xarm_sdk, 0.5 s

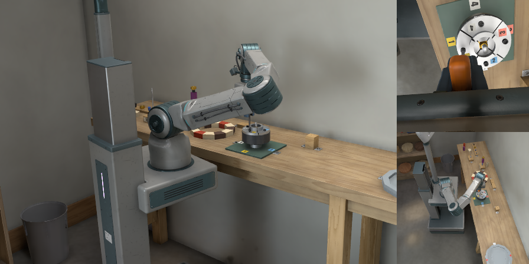R 382 -58 150, -1 1 -100, 100 7 -1, 17. Base. Camera -892 -1448 720, 57 76 -32, 79 -61 -4
arm.set_servo_cartesian([381.8, -57.9, 150.5, -179.5, -0.7, 94.0])
arm.set_gripper_position(131)
base.move(0.0, 0.0, 0.0)

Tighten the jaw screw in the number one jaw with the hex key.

arm.set_servo_cartesian([379.9, -59.5, 149.0, -180.0, -0.6, 157.1])
arm.set_gripper_position(0)
